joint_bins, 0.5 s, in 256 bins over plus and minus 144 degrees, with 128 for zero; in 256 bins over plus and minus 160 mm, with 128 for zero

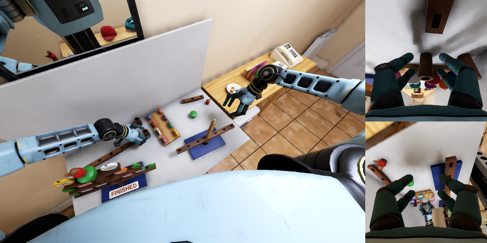R joints 91 83 -112 102 -68 62 10, 413 -341 150, 1 42 -91, -100 2 -1, 49, tips 19 -33 131, 19 32 131, -19 33 131, -19 -32 131. L joints 72 53 -111 107 -112 34 87, 433 130 41, 20 -41 -89, 90 43 0, 48, tips 19 32 131, 19 -32 131, -19 -32 131, -19 32 131. Torso joints 779. Base. Head -14 60. Camera 118 -17 662, 48 -12 -87, -24 -97 0

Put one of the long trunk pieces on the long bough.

128 128 128 128 128 128 128 112 128 128 128 128 128 128 128 128 128 128 128 128 128 128 128 128 128 128 128 67 128 121 128 128 136 128 128 136 128 128 120 128 128 128 128 128 128 128
